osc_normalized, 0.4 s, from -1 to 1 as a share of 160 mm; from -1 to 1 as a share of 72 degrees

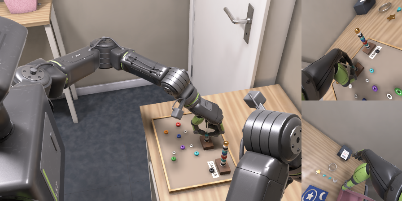R 573 -194 304, 0 0 -100, 100 0 0, 96, tips 15 -12 123, 21 106 124, 4 106 125, -13 107 122, -28 104 102. L 523 184 52, 0 -1 -100, -94 35 -1, 3, tips 18 -31 106, 19 -55 108, 6 -45 64, -10 -42 57, -22 -42 52. Base. Camera 271 -485 853, 9 73 -67, 98 -17 -5

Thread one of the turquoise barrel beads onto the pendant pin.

[0.000, 0.000, 0.000, 0.000, 0.000, 0.000, -1.00, 0.000, 0.000, 0.000, 0.000, 0.000, 0.000, 0.000, 0.000, 0.000, 0.000, 0.000, 0.000, 0.000, 0.000, 0.000, 0.000, 0.003, 0.331, 0.000, 0.000, 0.000, 0.77, 0.000, 0.049, 0.008, -0.007, -0.077, 0.007, 0.000, 0.000, 0.000, 0.000, 0.000, 0.000, 0.000, 0.000, 0.000, 0.000, 0.000, 0.000]
